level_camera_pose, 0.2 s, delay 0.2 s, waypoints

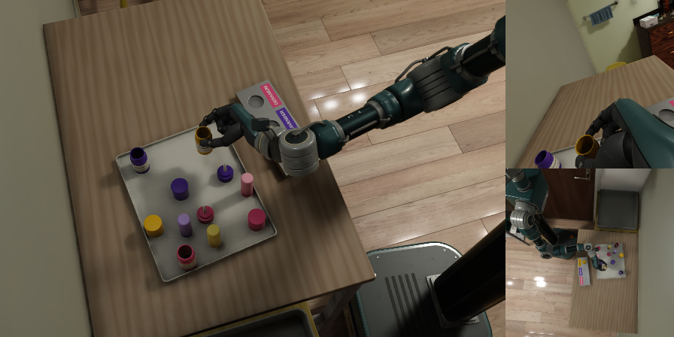R -78 949 577, -86 50 -6, -7 0 100, 15, tips 15 25 124, 15 67 126, 7 44 66, -10 40 59, -21 40 53. Camera 1896, 2 89 46, 100 -2 0
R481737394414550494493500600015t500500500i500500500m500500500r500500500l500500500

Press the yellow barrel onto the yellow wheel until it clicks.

R493736395414550494493500600001t500507499i501493498m500500498l500500499
